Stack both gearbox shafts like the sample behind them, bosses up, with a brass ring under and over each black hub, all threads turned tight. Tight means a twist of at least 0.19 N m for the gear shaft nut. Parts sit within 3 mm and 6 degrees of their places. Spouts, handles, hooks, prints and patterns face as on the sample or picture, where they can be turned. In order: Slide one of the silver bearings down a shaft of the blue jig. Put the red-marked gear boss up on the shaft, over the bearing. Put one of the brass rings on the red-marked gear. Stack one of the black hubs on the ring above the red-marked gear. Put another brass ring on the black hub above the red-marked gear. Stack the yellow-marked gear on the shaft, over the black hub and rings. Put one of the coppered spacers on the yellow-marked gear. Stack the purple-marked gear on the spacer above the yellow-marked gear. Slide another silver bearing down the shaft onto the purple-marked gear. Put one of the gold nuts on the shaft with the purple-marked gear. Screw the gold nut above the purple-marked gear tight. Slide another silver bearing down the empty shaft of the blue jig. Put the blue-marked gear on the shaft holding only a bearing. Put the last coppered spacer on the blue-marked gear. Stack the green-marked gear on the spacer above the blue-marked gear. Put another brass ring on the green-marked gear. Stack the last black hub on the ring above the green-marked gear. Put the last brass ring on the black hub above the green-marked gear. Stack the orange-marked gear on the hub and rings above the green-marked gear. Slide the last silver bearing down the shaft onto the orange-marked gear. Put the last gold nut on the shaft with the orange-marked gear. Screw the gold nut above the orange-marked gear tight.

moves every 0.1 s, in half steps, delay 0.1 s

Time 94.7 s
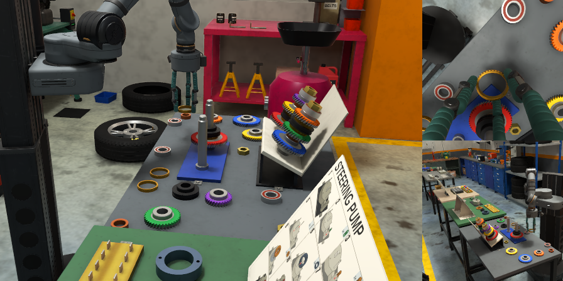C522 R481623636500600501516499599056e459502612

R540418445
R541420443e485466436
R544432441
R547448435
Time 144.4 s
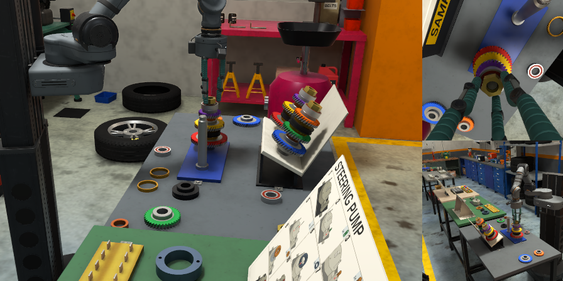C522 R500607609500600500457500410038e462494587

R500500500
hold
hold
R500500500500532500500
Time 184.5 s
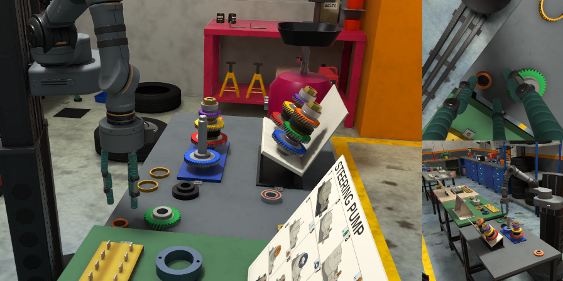C522 R449638493500600501527499596056e435508510

R486520478e500516479
R495510488
hold
R500498500
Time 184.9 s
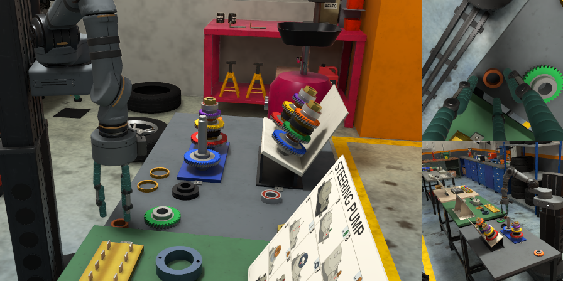C522 R447642488500600500527500596056e434513504

hold
hold
hold
R501514502
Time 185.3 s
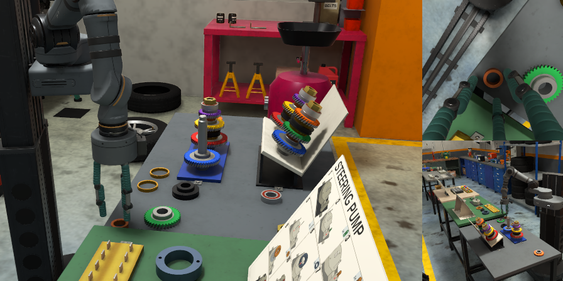C522 R447642488500600500527500596056e434513505

R501528502
R501534502
R500532500
R500526500
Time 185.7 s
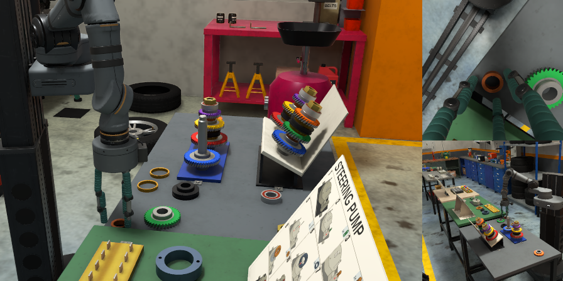C522 R447648489499600500527500596056e436518502

R500520500500500500480
R500512500
R500506500
hold
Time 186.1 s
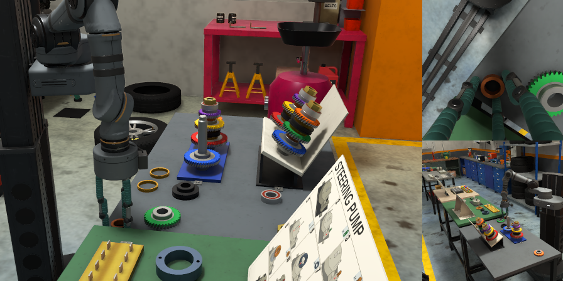C522 R447651489499600500527500596044e437521501

hold
R503492503
R505482509499500498492
R514466522
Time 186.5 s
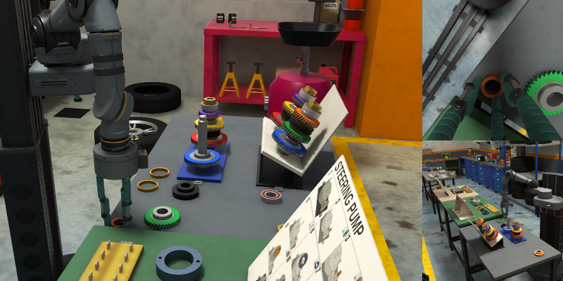C522 R447650489500600500527500596041e437520502

R523454539
R534448558501500502504
R542448570
R547446576
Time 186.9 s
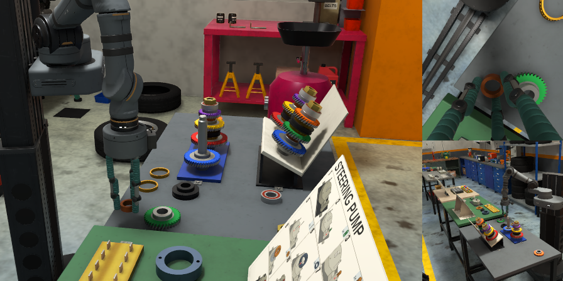C522 R453640498500600499528501596040e440511509

R544448576
R545448577
R545448577
R548446577
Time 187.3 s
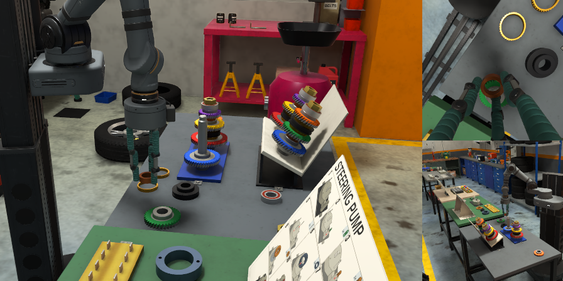C522 R464627517500600499528501596040e447498528

R545448577
R545448577
R544450576
R547448576
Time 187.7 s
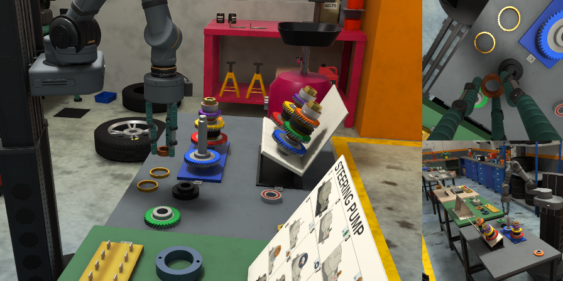C522 R472617531500600499528501596040e449492540

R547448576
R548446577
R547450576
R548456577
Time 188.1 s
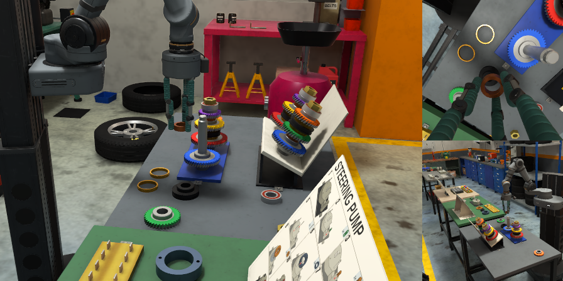C522 R484605550500600499528501596040e448485556

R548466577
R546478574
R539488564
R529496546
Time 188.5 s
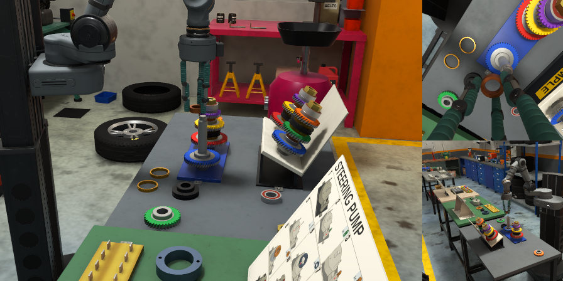C522 R492599564499600499528501596040e450484564

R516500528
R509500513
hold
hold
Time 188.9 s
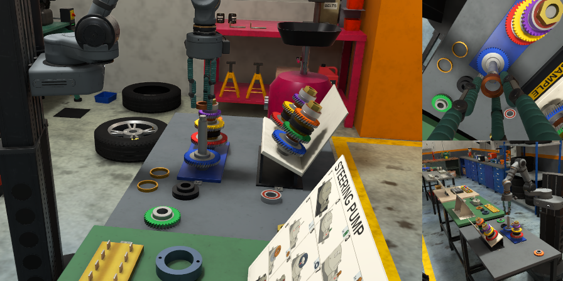C522 R496599569499600500528500596040e453484568

hold
R499500498500500500504
hold
R499500498
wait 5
R500514500
